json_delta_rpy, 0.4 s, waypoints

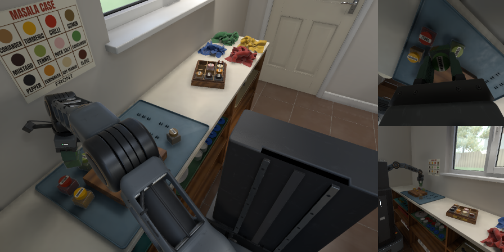R -92 -607 147, 15 -17 -97, -72 -69 0, 35. Base. Camera 132 -60 703, -65 -33 -69, -47 88 2

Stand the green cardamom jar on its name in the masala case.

{"arm": {"position": {"x": -44.3, "y": 40.9, "z": -1.2}, "rotation": {"roll": 0.1, "pitch": 0.0, "yaw": 37.5}, "grip": 0.28}, "base": {"forward": 0.1, "left": 0.0, "turn_left": 0.0}}
